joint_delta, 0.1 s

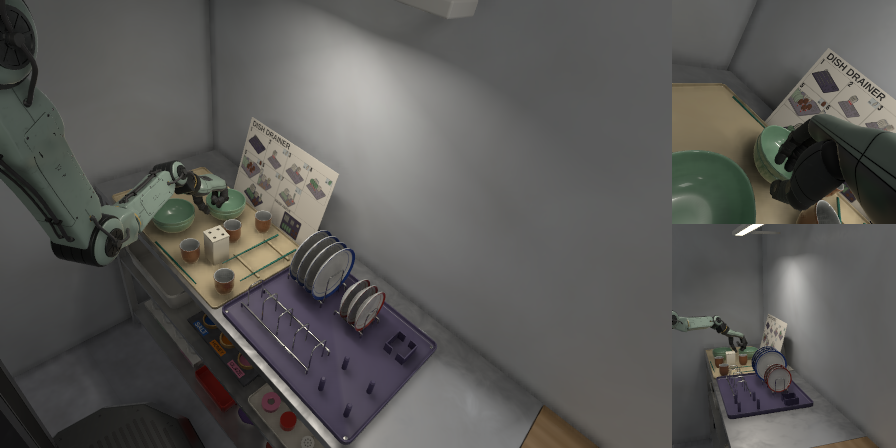R joints -42 8 77 -26 -44 37, 549 353 879, 16 5 -98, 94 29 17, 24, tips 19 35 149, 31 78 150, 8 78 150, -13 48 80. Torso joints 832. Base. Camera 60 -622 1729, 59 51 -63, 74 -65 16

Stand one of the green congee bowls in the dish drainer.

R501505478493516509499t500499500i500500500m500500500r500500500 B500500500
